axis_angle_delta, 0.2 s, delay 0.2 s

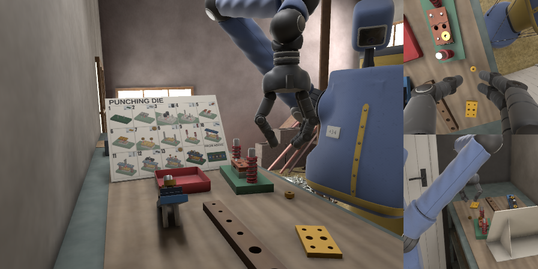R 542 123 159, 0 0 -100, -85 53 0, 32, tips 0 -28 177, 15 26 178, -15 26 178. Camera 1019 638 281, -43 -89 -15, -90 44 -3

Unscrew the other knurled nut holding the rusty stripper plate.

position: 0.7 -6.5 1.0; rotation: 0.00 0.02 -1.00 16.6; gripper: 3.2; thumb: 0.0 0.0 0.0; index: 0.0 0.0 0.0; middle: 0.0 0.0 0.0
